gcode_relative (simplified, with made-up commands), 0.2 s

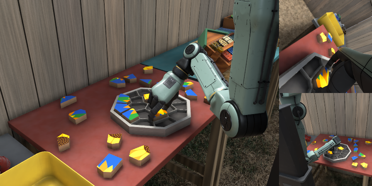R 377 -70 55, 37 -3 -93, 8 100 0, 44, tips 20 13 149, 20 98 150, 8 54 76, -13 52 68. Base. Camera -101 667 606, 54 -70 -47, -79 -61 0

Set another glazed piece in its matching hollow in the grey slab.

G91 G1 X0.2 Y0.0 Z-1.5 A0.0 B0.0 C0.0 S30.2
M100 (thumb) 0.1 -19.8 2.0
M100 (index) -1.7 17.8 2.0
